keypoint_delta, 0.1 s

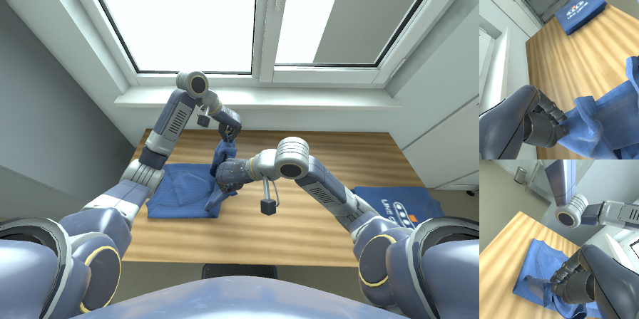R -39 459 197, -17 99 1, -97 -16 20, 0, tips 13 40 125, 21 51 126, 1 51 125, -13 47 122, -28 49 109. L -41 462 405, -14 99 0, -98 -14 -12, 1, tips 16 -36 125, 21 -53 126, 1 -51 125, -12 -47 122, -28 -49 109. Base. Head 0 56. Camera 1519, 0 83 56, 100 0 0

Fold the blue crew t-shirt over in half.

R538507499514501497505501499t507538479i498477489m503490494r500501500l500501500 L539507498510502500501500500t504461480i498524489m503510494r500500500l500500500 B500500500
